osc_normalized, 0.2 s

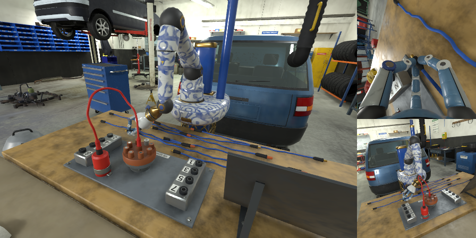R 393 -201 46, 6 -77 -64, -2 64 -77, 9, tips 0 -10 144, 13 4 145, -13 5 145. Base. Camera 965 318 432, -84 -37 -39, -42 91 3

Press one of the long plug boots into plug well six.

[0.001, 0.057, 0.063, 0.019, -0.087, -0.083, 1.00, 0.000, 0.000, 0.000, 0.000, 0.000, 0.000, 0.000, 0.000, 0.000, 0.000, 0.000, 0.000]
